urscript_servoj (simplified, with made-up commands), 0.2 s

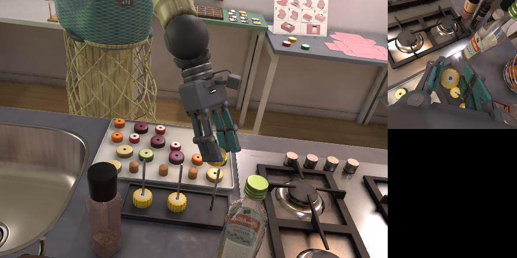R joints 124 -9 -1 70 26 -22 152, 1053 -82 187, 55 15 -82, 27 -96 0, 42. Torso joints 719. Base. Camera 1476 -419 592, -70 44 -56, 46 88 11
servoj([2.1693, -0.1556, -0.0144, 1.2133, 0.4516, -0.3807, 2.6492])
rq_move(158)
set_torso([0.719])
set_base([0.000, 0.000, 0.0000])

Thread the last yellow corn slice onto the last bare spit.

servoj([2.1408, -0.1647, -0.0272, 1.1671, 0.4539, -0.3955, 2.6586])
rq_move(163)
set_base([0.000, 0.000, 0.0002])
